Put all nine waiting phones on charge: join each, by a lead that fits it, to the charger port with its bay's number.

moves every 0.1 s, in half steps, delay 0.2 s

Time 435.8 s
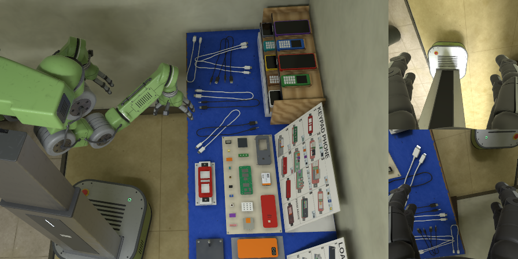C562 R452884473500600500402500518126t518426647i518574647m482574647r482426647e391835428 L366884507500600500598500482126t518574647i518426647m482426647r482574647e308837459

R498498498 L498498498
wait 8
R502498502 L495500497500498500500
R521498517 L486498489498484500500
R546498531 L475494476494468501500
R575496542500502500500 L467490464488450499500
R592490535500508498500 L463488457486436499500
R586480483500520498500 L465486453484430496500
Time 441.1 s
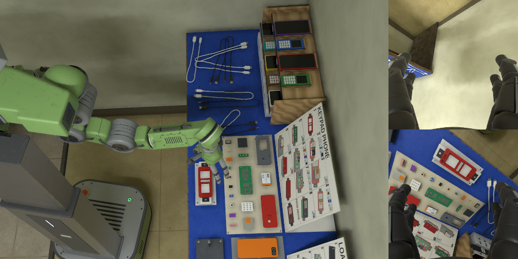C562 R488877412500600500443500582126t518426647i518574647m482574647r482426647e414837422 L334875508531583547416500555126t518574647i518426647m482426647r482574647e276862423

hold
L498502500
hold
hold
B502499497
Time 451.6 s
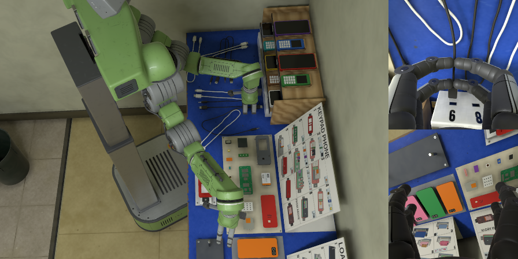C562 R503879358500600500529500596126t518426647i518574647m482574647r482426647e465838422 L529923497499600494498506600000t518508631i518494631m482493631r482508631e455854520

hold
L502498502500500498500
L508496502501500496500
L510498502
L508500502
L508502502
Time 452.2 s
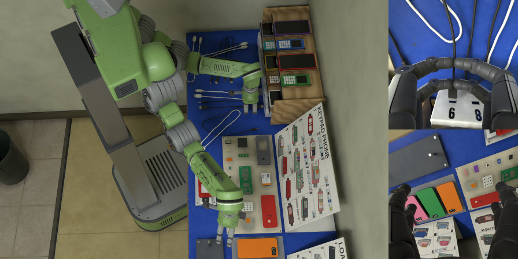C562 R503879358500600500529500596126t518426647i518574647m482574647r482426647e465838422 L530923497501600495498505600000t518508631i518494631m482493631r482508631e455854520

L506502501
L504502501t500494496i500509494m500509495r500491495
hold
Lt500493496i500511493m500511494r500489494
Lt500492495i500513492m500512493r500488493
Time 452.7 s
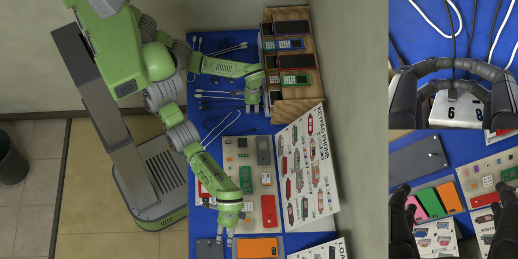C562 R503879358500600500529500596126t518426647i518574647m482574647r482426647e465838422 L532924497500600495498505600000t518508631i518494631m482493631r482508631e457852519

Lt500491494i500515490m500514491r500486491
L502494502499500506500t500489493i500516489m500516489r500484490
L503488503498500516500t500489492i500517488m500517488r500483489
L508486502500500516500
L514490501503500507500
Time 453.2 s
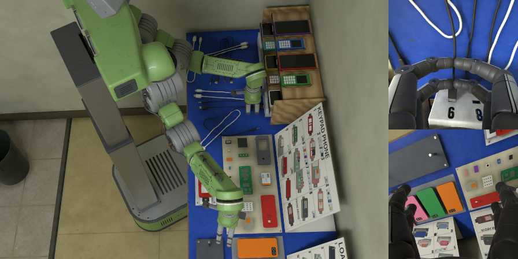C562 R503879358500600500529500596126t518426647i518574647m482574647r482426647e465838422 L532924497495600494498506600000t518507631i518494631m482493631r482508631e461849519

L520492502504500501500
L524492501504502499500
L522490501
hold
hold
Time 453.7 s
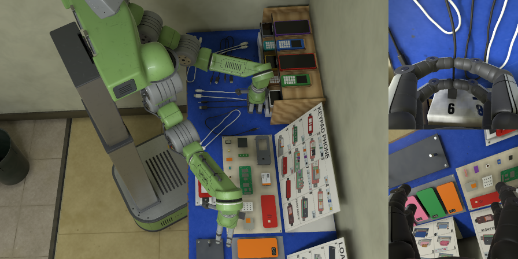C562 R502879358500600500529500596126t518426647i518574647m482574647r482426647e465838422 L534923497490599497498503600000t518507631i518494631m482493631r482508631e467843517

hold
L506496501
L498500500
L496500499t500493495i500511492m500511492r500489492
Lt500502498i500500497m500500497r500499497
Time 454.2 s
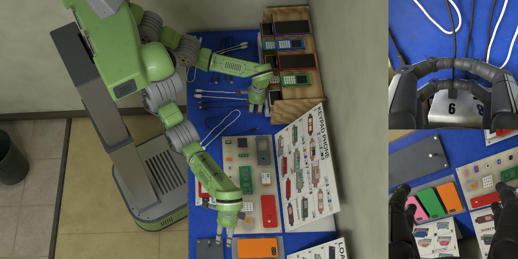C562 R503879358500600500529500596126t518426647i518574647m482574647r482426647e465838422 L534923497491600497498503600000t518507631i518494631m482493631r482508631e466844517

Lt500508500i500491500m500492500r500507500
Lt500508501i500490500m500491501r500508501
Lt500506501m500491501r500508501
L498498502t500502500
Li500499500m500499500r500501500
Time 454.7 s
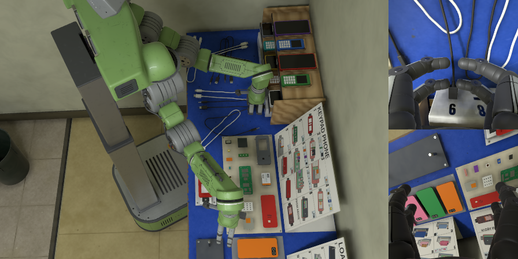C562 R503879358500600500529500596126t518426647i518574647m482574647r482426647e465838422 L534923497491600497498503600014t518515631i518485631m482485631r482515631e466845517

L496496501
L492486500r500499500
L485474501500502500500t500503500i500497500m500498500r500502500
L480474506500518500500t500504500i500496500m500496500r500504500
L477480509500538498500
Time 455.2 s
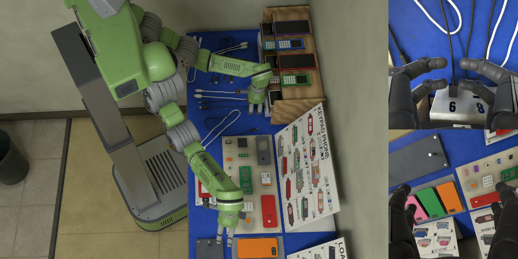C562 R503879358500600500529500596126t518426647i518574647m482574647r482426647e465838422 L533920497491600497499503600017t518516631i518484631m482484631r482516631e464847518

L473492512500558498500
L468500515500570498500
L467502517500574500500
L468502515500576500500
L470502514500576498500
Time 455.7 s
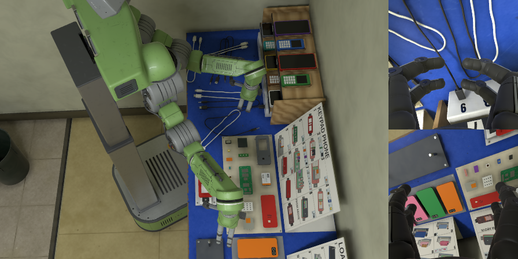C562 R503879358500600500529500596126t518426647i518574647m482574647r482426647e465838422 L526918501493600501551503586024t518520631i518480631m482480631r482520631e455852519

L471504512500574498500
L473502510498576500500
L475502511498576500500
L475504509498574498500
L474504506498576498500
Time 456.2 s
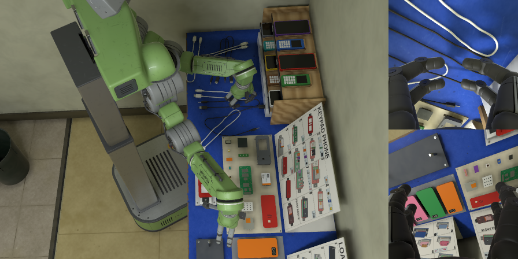C562 R503879358500600500529500596126t518426647i518574647m482574647r482426647e465838422 L519919504496600504595502532024t518520631i518480631m482480631r482520631e446856521

L474502506498576500500
L474502504498576500500
L475502503498576500500
L475502501498574502500
L474502498498574502500
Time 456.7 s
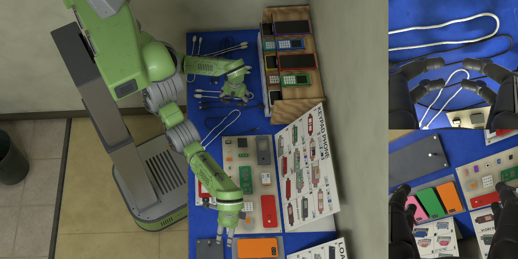C562 R503879358500600500529500596126t518426647i518574647m482574647r482426647e465838422 L513920505500600503592501461024t518520631i518480631m482480631r482520631e438859523

L472502498498576500500
L470502497498576500500
L470504497498576502500
L468502495498574502500
L468504495500572502500
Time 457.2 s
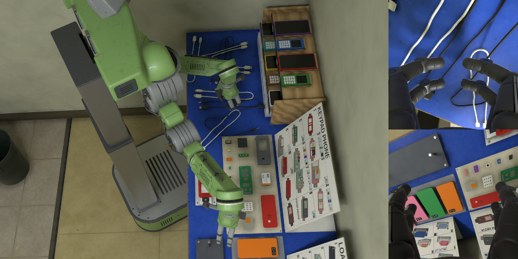C562 R503879358500600500529500596126t518426647i518574647m482574647r482426647e465838422 L505921504501600501544500410024t518520631i518480631m482480631r482520631e430860525

L470514495500562502500
L476522497500548502500
L486516497500526502500
hold
hold
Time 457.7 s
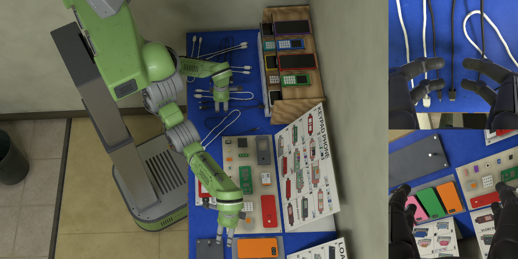C562 R503879358500600500529500596126t518426647i518574647m482574647r482426647e465838422 L499925503500600500496500400024t518520631i518480631m482480631r482520631e426861526

hold
L479506503504496499500t500495500i500505500m500505500r500495500
L460516503508494500500
L456522504508492500500t500499500i500502500m500502500r500498500
L463522502508492500500t500498499i500503498m500503498r500497498
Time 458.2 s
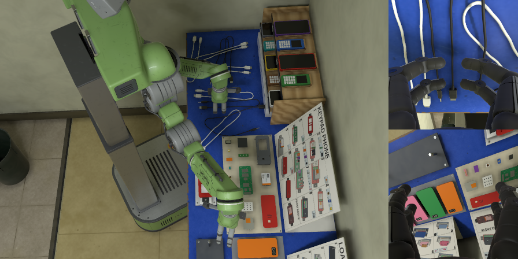C562 R503879358500600500529500596126t518426647i518574647m482574647r482426647e465838422 L495926503499600503498503400017t518516631i518483631m482483631r482517631e422861526

L475524503t500499500i500501500m500502500r500498500
L488522499t500500499i500503499m500502499r500498499
L496514501t500498499i500507498m500506498r500494498
Lt500500501i500501500m500501500r500499500
Lt500498500i500503498m500504499r500496499
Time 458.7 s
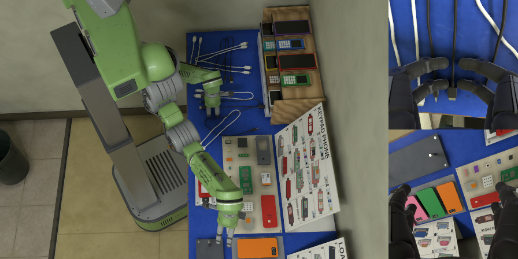C562 R503879358500600500529500596126t518426647i518574647m482574647r482426647e465838422 L490931503500600507501507400011t518514629i518488629m482487629r482513629e419863527

L495504503t500495499i500506497m500506498r500494498
Lt500494498i500508496m500508497r500492497
L497500503t500495498i500507497m500507497r500493497
L498488502t500497499i500504499m500506498r500495498
L498474502t500497500i500503500m500507498r500493498
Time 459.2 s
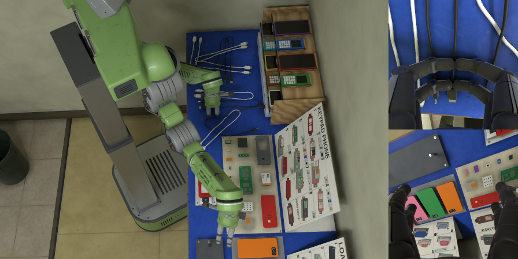C562 R503879358500600500529500596126t518426647i518574647m482574647r482426647e465838422 L490932503499600507501507400000t518508627i518495626m482491628r482508628e419863527

L498458500t500496500i500504499m500508497r500492497
L498454500t500496499i500505498m500509496
L500468502t500496498i500506497r500491495
L500488502t500496498i500506497m500509495
hold
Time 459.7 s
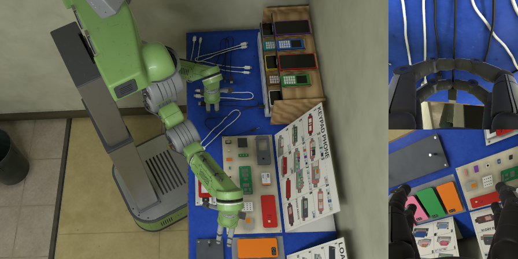C562 R503879358500600500529500596126t518426647i518574647m482574647r482426647e465838422 L490923503500600507502507400000t518507628i518495627m482492629r482508629e418861527

Li500506497m500510495r500490495
Lt500495498
Li500507497
L498496502500498500500t500494497i500508496m500511493r500489493
L497482503500482500500t500492495i500512493m500515490r500485490
L496462507500462500500t500491495i500513492m500516490r500484490
